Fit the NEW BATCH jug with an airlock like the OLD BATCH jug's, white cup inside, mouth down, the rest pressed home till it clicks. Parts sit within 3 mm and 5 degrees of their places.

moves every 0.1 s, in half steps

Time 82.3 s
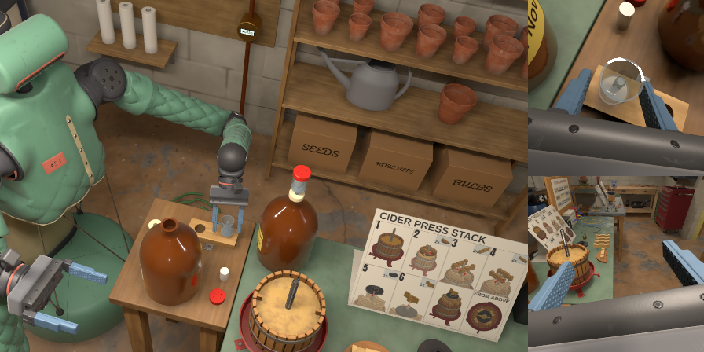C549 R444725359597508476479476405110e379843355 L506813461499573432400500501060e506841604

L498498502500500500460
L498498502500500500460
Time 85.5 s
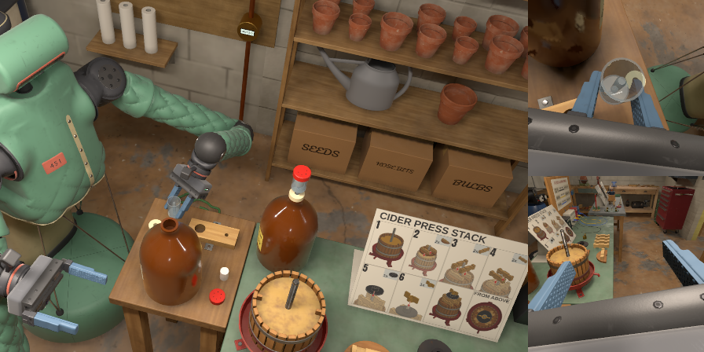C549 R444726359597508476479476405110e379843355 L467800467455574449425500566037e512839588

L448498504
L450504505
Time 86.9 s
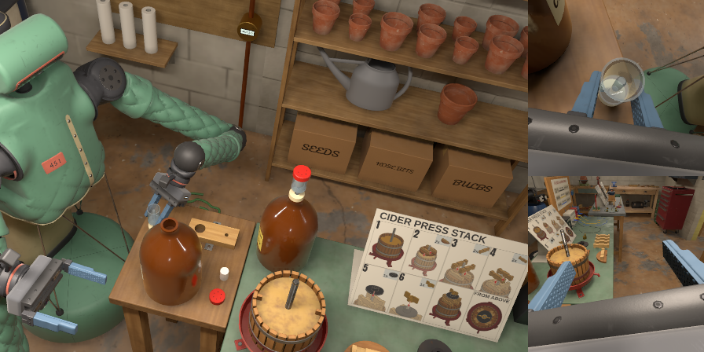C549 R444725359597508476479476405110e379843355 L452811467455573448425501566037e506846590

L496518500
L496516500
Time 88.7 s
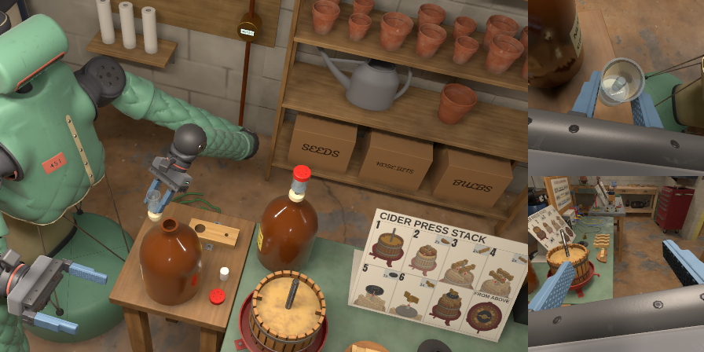C549 R444726359597508476479476405110e379843355 L454788463457574448423500564037e518832573

L515396464498478500500
L519396461500474502500e534428429
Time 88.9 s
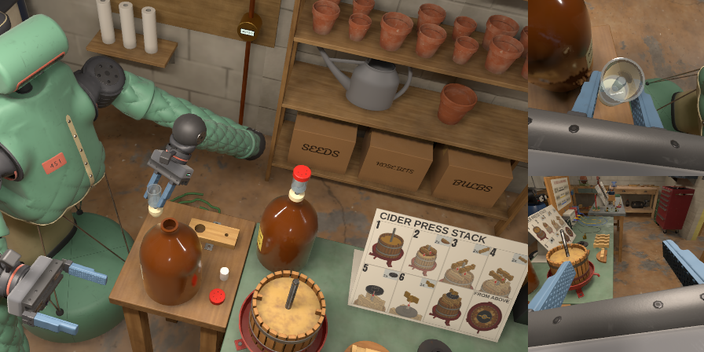C549 R444726359597508476479476405110e379843355 L456777459461574445418500558037e523824565

L519396459500474500500e532424429
L521398457498474500500e526418433
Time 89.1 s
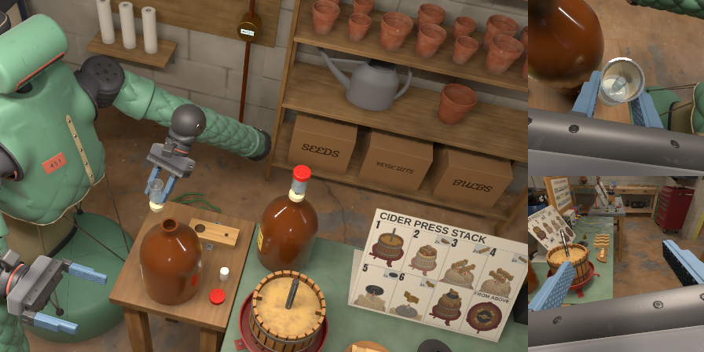C549 R444726359597508476479476405110e379843355 L458766454466574441413499550037e527815557

L521400459498474500500e524416443
L519408463498476500500e517420450
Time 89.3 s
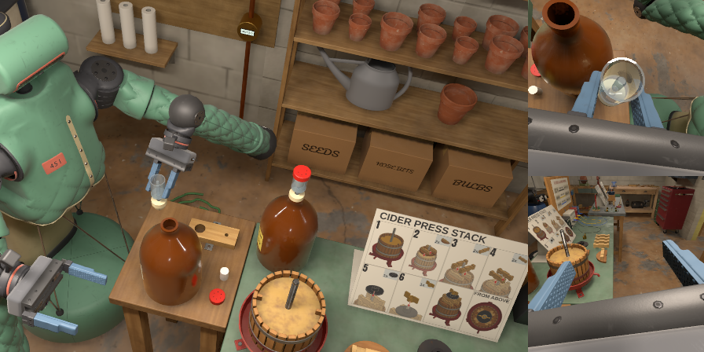C549 R444726359597508476479476405110e380843355 L460756450472573438409500541037e530806551

L517416464498476500500e513428456
L515428470498480500500e507442462
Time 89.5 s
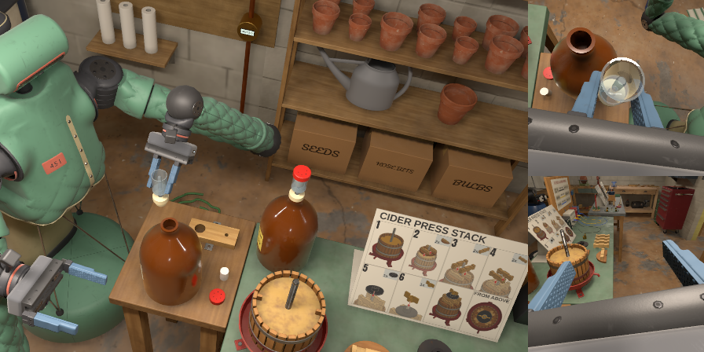C549 R444725359597508476479476405110e379843355 L463747445477573436406500533037e532796546

L513440476500484500500
L511450480500488500500
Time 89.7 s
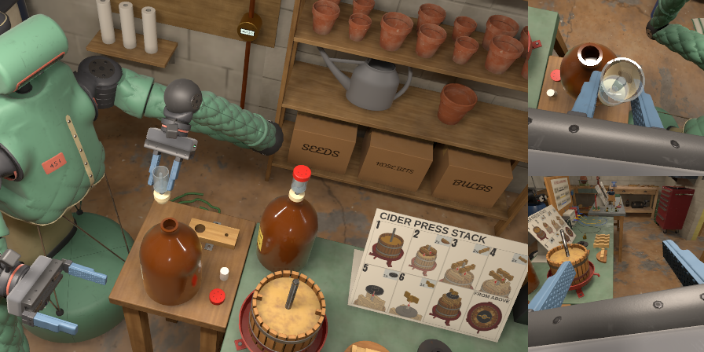C549 R444726359597508476479476405110e379843355 L464741443481573435404500528037e532790542

L508462484500490500500
L504478494
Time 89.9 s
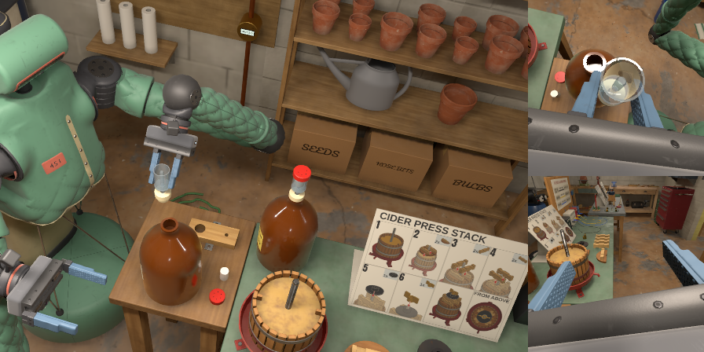C549 R444726359597508476479476405110e379843355 L465738441483574434403499525037e533786540

L500490500
hold
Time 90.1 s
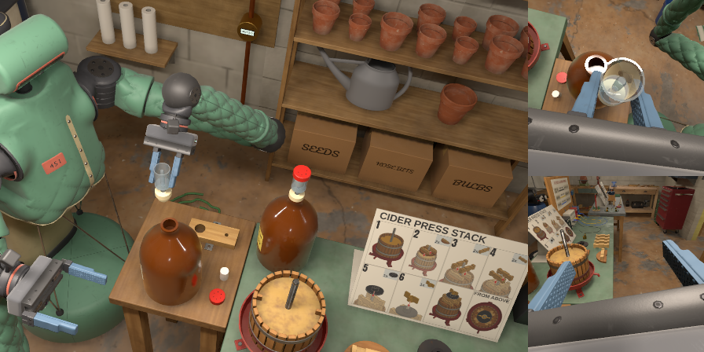C549 R444726359597508476479476405110e379843355 L465736440484573434403500523037e533785540

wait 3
L498496504
L498496506
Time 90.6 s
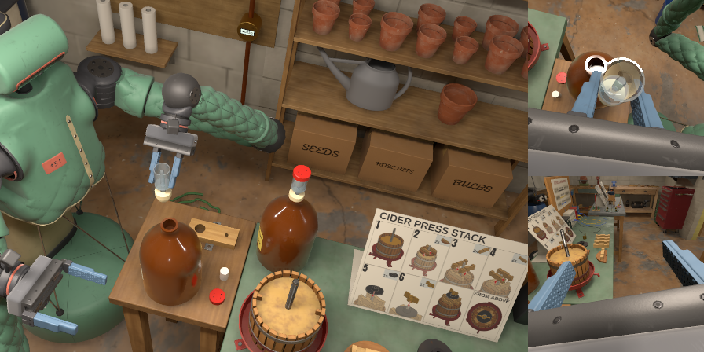C549 R444726359597508476479476405110e379843355 L465736440484573434403499523037e533785540

hold
hold
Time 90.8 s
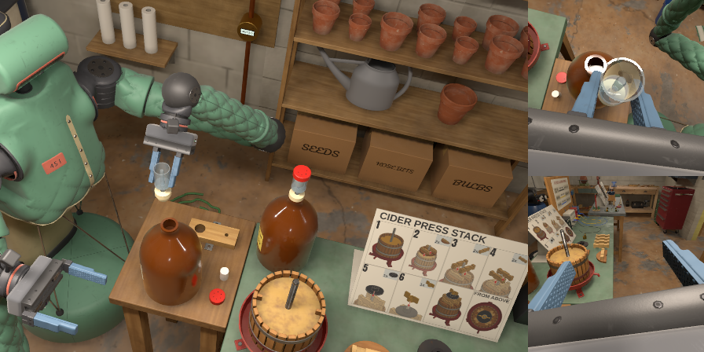C549 R444726359597508476479476405110e379843355 L465736440484573434403500523037e533785540

hold
L504498488
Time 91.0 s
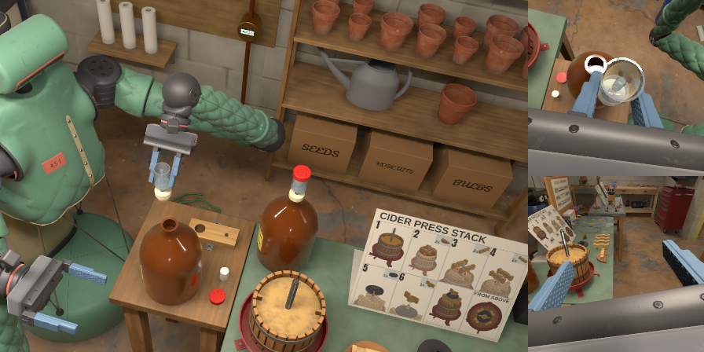C549 R444726359597508476479476405110e379843355 L465736440484573434403500523037e533785540

L509498472
L511498462
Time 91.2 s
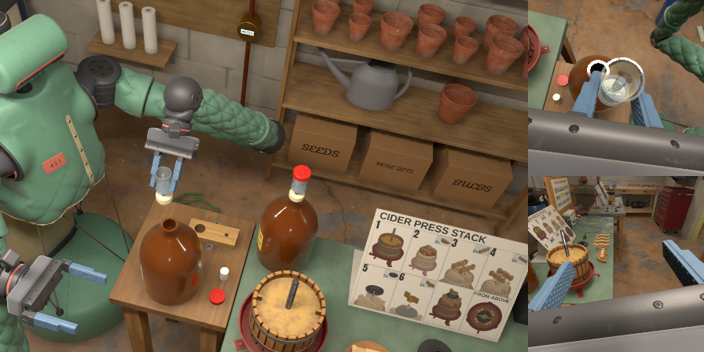C549 R444726359597508476479476405110e379843355 L467736436484574434403499524037e533785538

L509498460498498498500
L511500462
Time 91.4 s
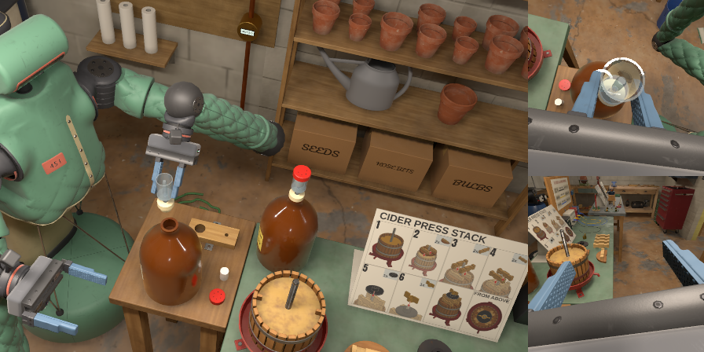C549 R444726359597508476479476405110e379843355 L468736432485574434403500523037e532785536

L511502464
L509508472
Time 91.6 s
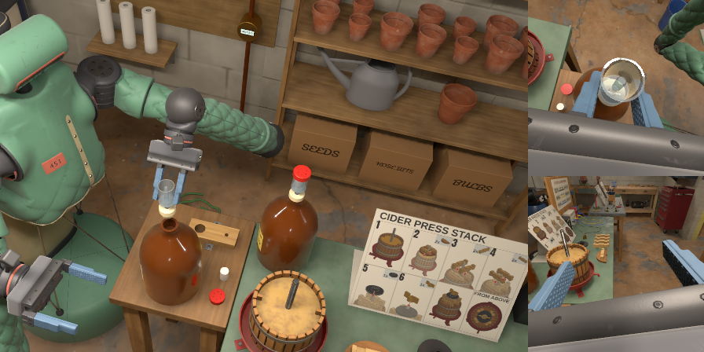C549 R444726359597508476479476405110e379843355 L469737428485573434403500523037e532785534

L505514478
L504520488
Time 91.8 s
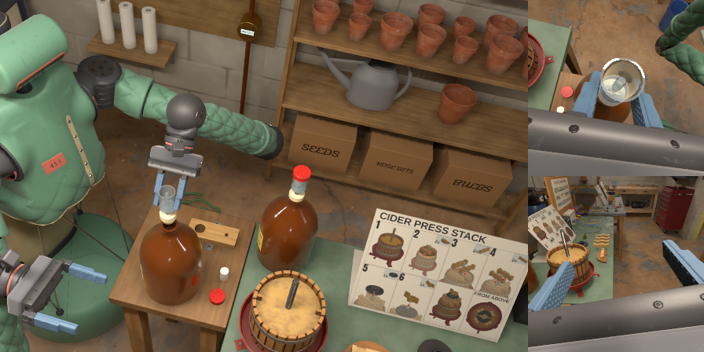C549 R444726359597508476479476405110e379843355 L470739426485573434403500523037e531786533

L502522496
L500522502
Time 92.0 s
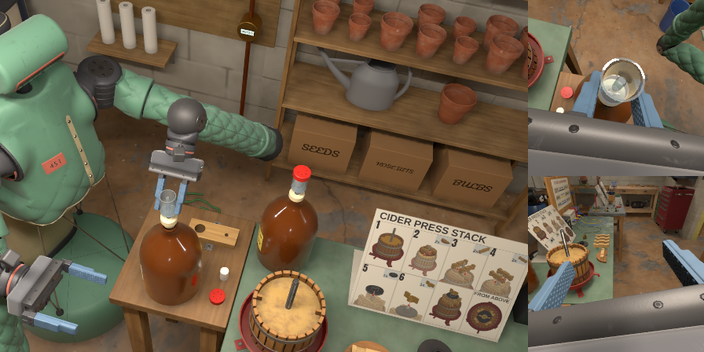C549 R444726359597508476479476405110e379843355 L470742425485573434403500523037e531788533

L498520504e496530504
L498516504
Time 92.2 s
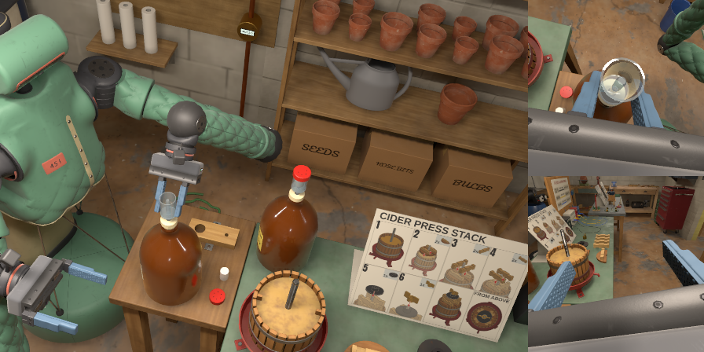C549 R444726359597508476479476405110e380843355 L470744425485573434403500523037e531790534

L498514502
L500514502
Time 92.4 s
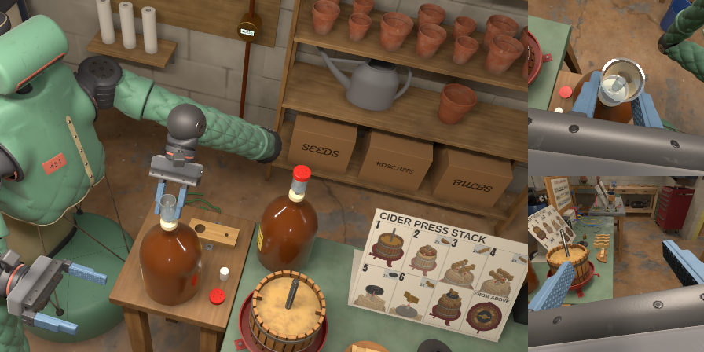C549 R444726359597508476479476405110e380843355 L470746425485573434403500523037e531792534

L498516502
L498520500
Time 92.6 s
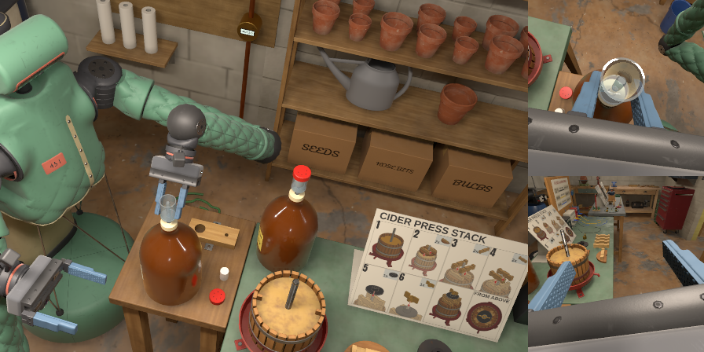C549 R444725359597508476479476405110e380843355 L470746425485572433403501522037e531793535

L498524498
hold
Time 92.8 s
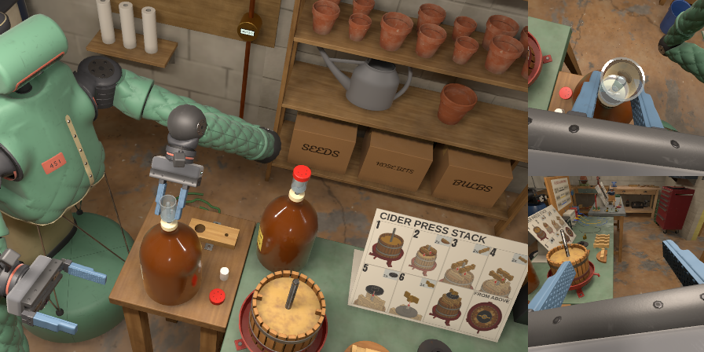C549 R444725359597508476479476405110e379843355 L470746425485572432403501522037e531793535

L498522500504500500521
L498518500
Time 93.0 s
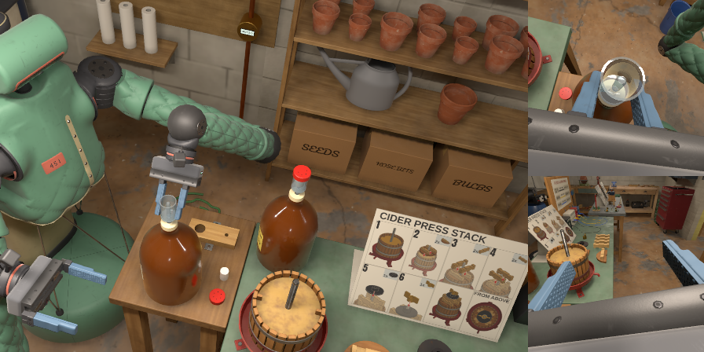C549 R444726359597508476479476405110e379843355 L470746425485572432403500522037e531793535

L498512502
L498502502
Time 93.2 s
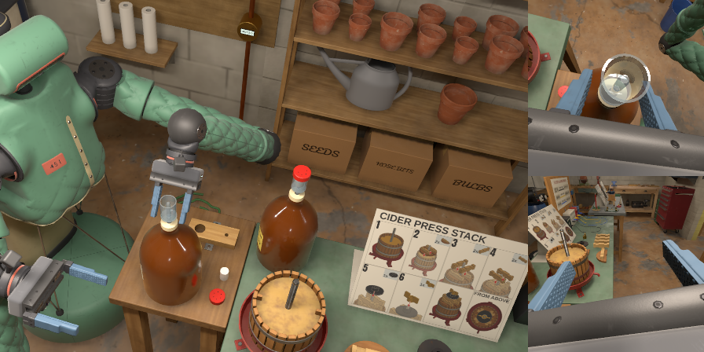C549 R445726359597509476479476405110e380843355 L470749425485573434403500522058e530794535

L498486506
hold
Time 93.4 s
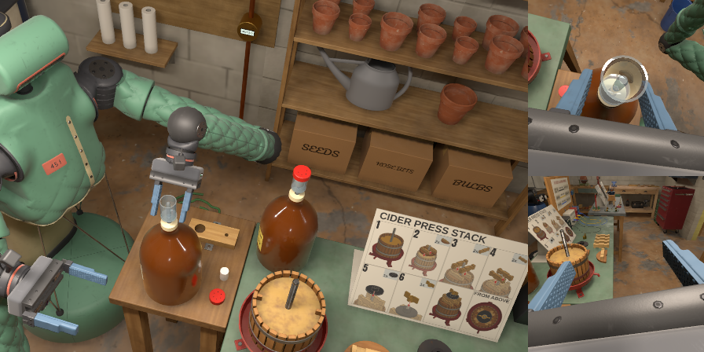C549 R444726359597508476479476405110e380843355 L470747425485573434403500522058e531793535

L498494504
hold
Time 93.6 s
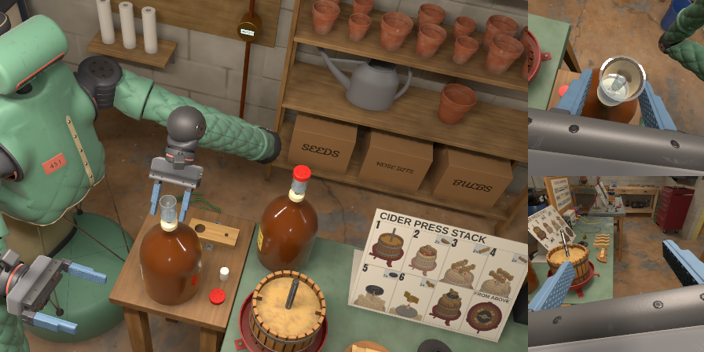C549 R444725359597508476479476405110e380843355 L470747425485573434403500522058e531793535

hold
hold
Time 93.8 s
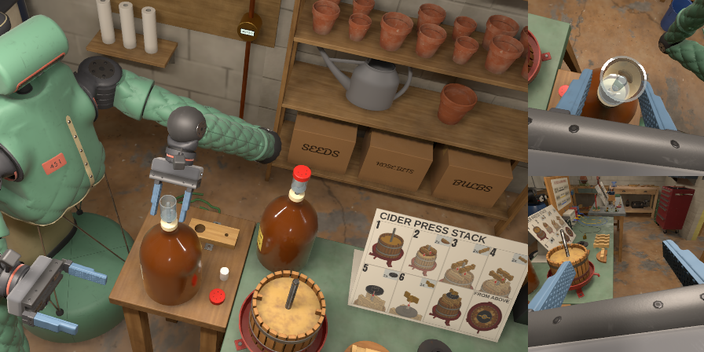C549 R444726359597508476479476405110e380843355 L470747425485574434403500522058e531793535

L505494524
L515494546
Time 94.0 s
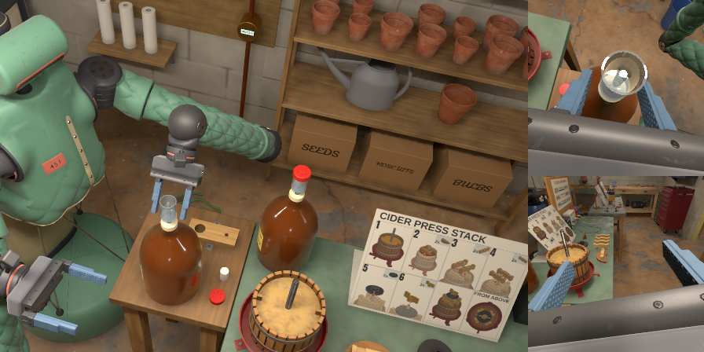C549 R444726359597508477479476405110e380843355 L471747428485574434403500522058e531793536

L534508559498494500500
L552526558496488500500
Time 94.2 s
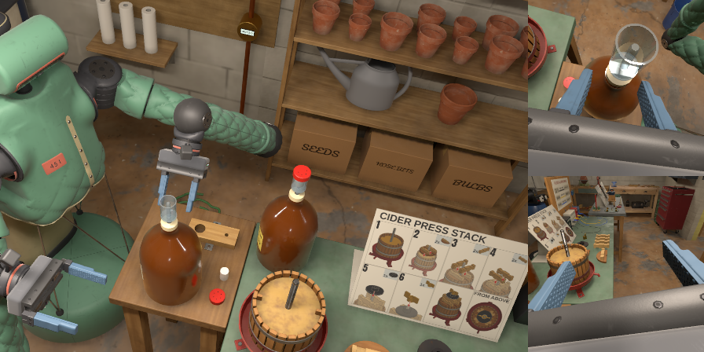C549 R444725359597508477479476405110e380843355 L473748432486573433402500521058e532794543

L569550546498486500500e497562588
L573564534498486500488
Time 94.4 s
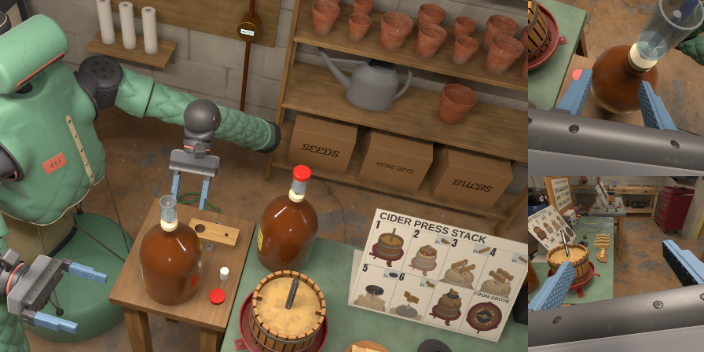C549 R444725359597508476479476405110e380843355 L482754438490572432401500515058e532800552

L573576522498484500500
L570582516498484500500
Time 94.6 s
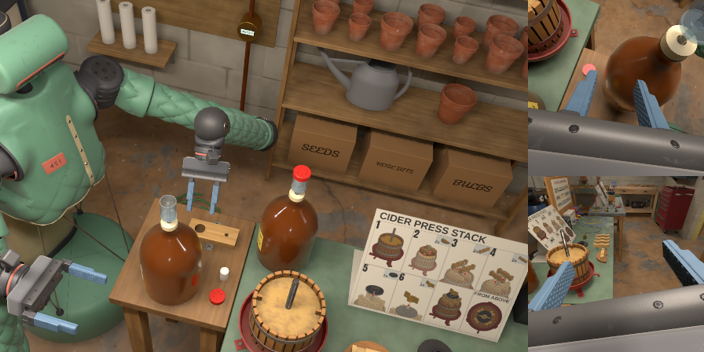C549 R444726359597508476479476405110e379843355 L488761440493572431401500510046e530806561

L564590508498484500500
L556592502498484500500
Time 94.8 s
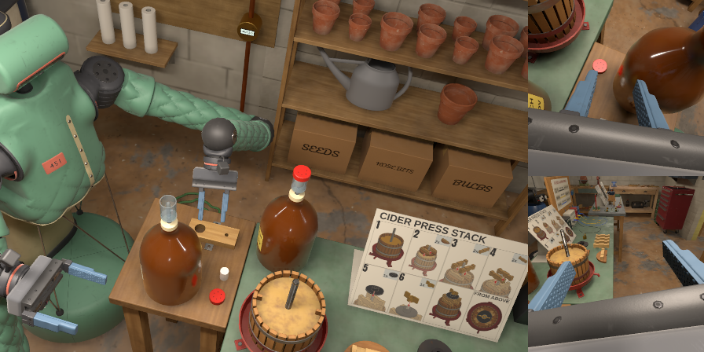C549 R444725359597508476479476405110e379843355 L497773441498571430400500503046e528813568

L548596493498482500500
L540596489498484500500
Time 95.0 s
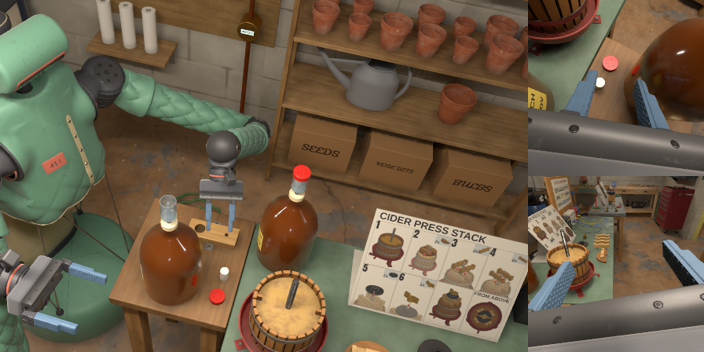C549 R444725359597508476479476405110e379843355 L502783440502571429400500497046e525819574

L528592485498490500500
L518580485e471556517
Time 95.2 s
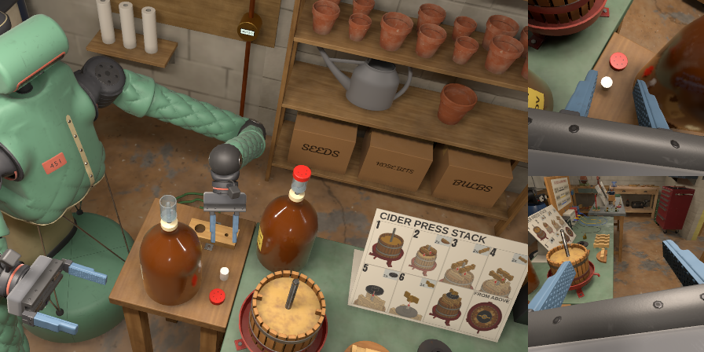C549 R444726359597508476479476405110e379843355 L505793438504570429400500494046e522825577

L510568484
L504560484
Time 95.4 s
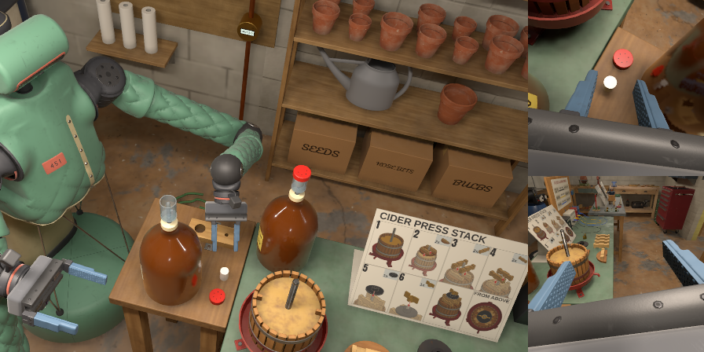C549 R444726359597508476479476405110e379843355 L506800436504570429400500494046e519830578

L502546488
L500536490
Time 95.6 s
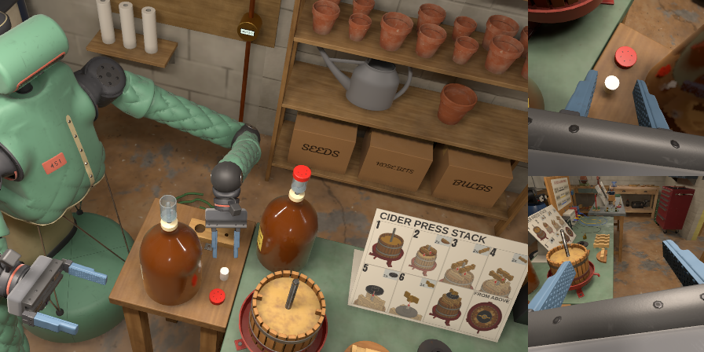C549 R444726359597508476479476405110e379843355 L506805435504570429400500494046e518832579

L500518496
L498506500
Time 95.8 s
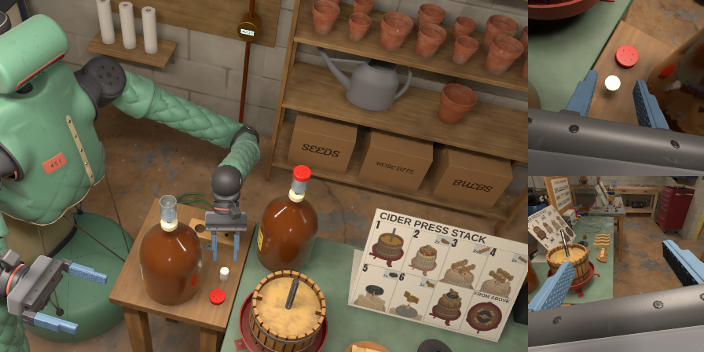C549 R444726359597508476479476405110e379843355 L506807434504570429400500494046e517834579

hold
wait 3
L500496500
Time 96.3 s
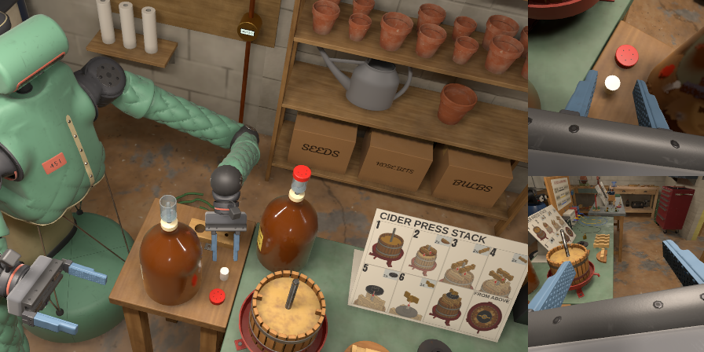C549 R444726359597508476479476405110e379843355 L506807434504570429400500494046e517834579

hold
hold
hold
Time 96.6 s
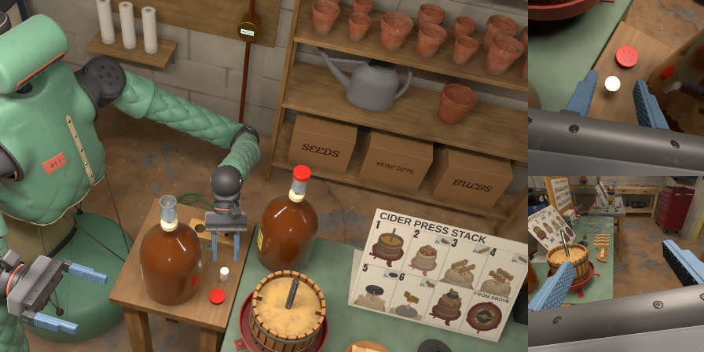C549 R444726359597508476479476405110e379843355 L506807434504570429400500494046e517834579

L500508494
L500518486
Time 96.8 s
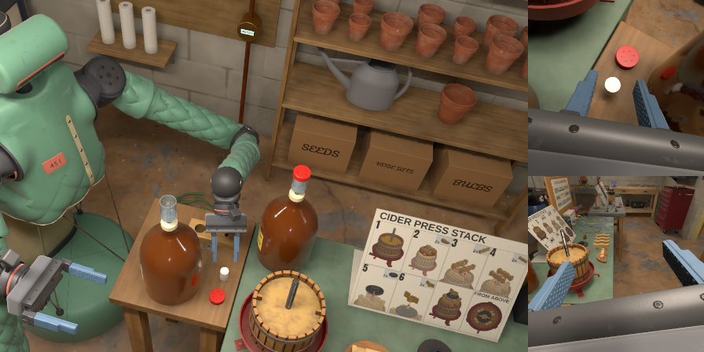C549 R444725359597508476479476405110e379843355 L506808433504570429400500494046e517834578

L500526484
L500526488
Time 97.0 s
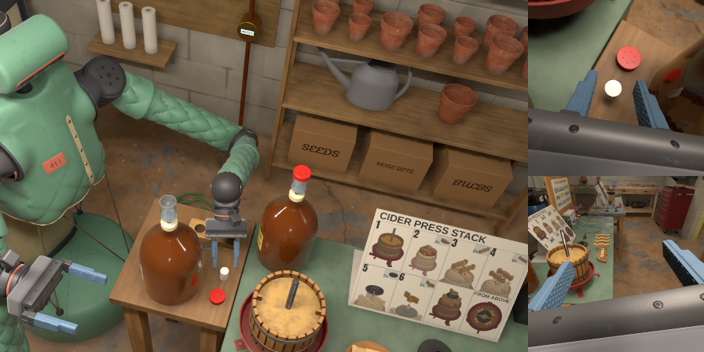C549 R444726359597508476479476405110e379843355 L506811431504570429400500494046e516836577

L498526494
L498522498
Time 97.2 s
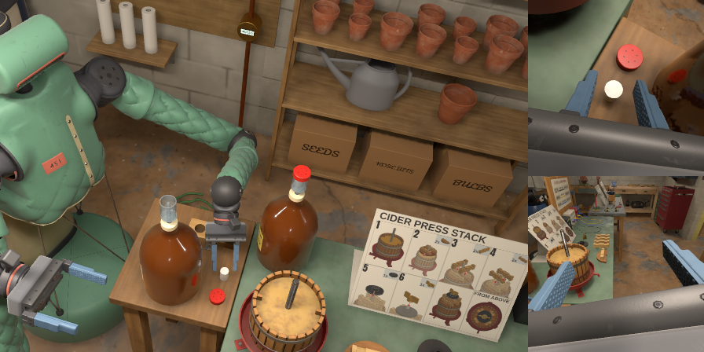C549 R444726359597508476479476405110e379843355 L506814430504570429400500494046e515837577

L500518502
L500512502
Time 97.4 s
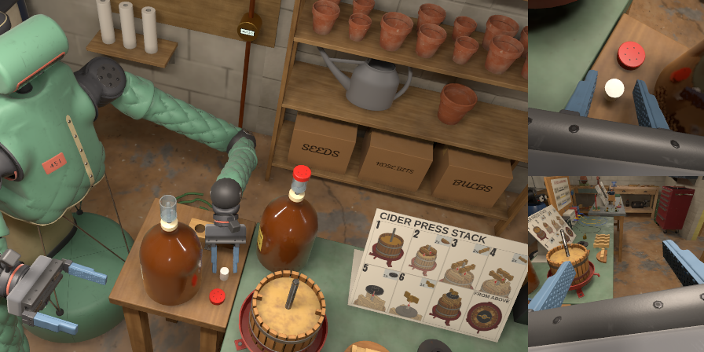C549 R444726359597508476479476405110e379843355 L506816430504570429400500494046e515838578

L500506502
hold
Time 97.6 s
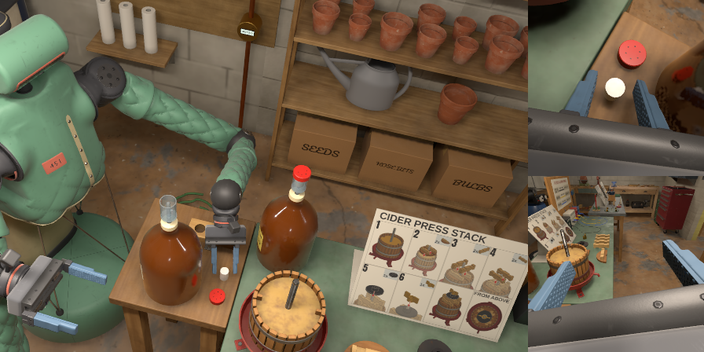C549 R444726359597508476479476405110e379843355 L506817430504570429400500494046e514839578

hold
L498496502498500500460
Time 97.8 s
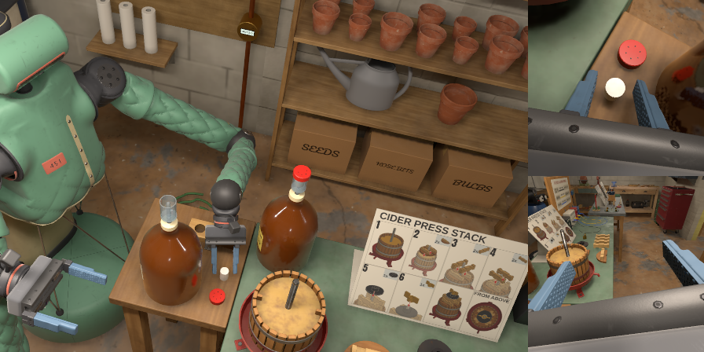C549 R444726359597508476479476405110e379843355 L506817430504570429400500494046e514839578

L498496502498500500460
L500496502500500500460
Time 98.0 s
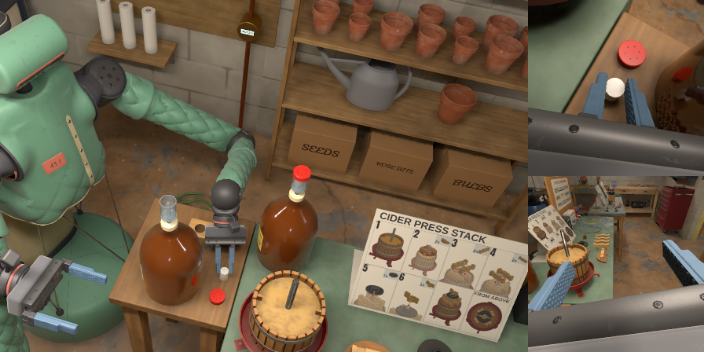C549 R444726359597508476479476405110e379843355 L506817430504570429400500494023e514839579

hold
hold
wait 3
